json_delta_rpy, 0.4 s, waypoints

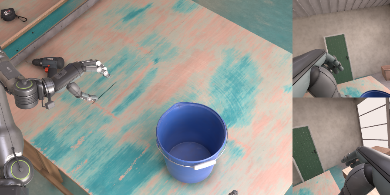R 727 -4 640, 18 79 -59, 97 -3 26, 114, tips 18 -13 147, 25 124 148, 5 125 149, -15 125 145, -33 123 122. L 421 447 612, 70 6 -72, -53 -64 -56, 69, tips 18 -13 148, 25 -99 150, 5 -100 149, -15 -101 145, -33 -102 130. Camera 581 -511 1847, 0 59 -81, 100 -7 -5

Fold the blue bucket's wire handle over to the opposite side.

{"right": {"position": {"x": 0.0, "y": -0.1, "z": 0.1}, "rotation": {"roll": 0.1, "pitch": 0.0, "yaw": 0.0}}, "left": {"position": {"x": 48.4, "y": -26.4, "z": -26.8}, "rotation": {"roll": 12.9, "pitch": 4.8, "yaw": -14.9}, "grip": 0.61, "thumb": {"thumb_x": 0.1, "thumb_y": 1.0, "thumb_z": 0.0}, "index": {"index_x": 0.0, "index_y": 0.5, "index_z": 0.0}, "middle": {"middle_x": 0.0, "middle_y": -0.5, "middle_z": 0.0}, "ring": {"ring_x": 0.0, "ring_y": 0.2, "ring_z": 0.0}, "little": {"little_x": 0.1, "little_y": 0.2, "little_z": 0.0}}}
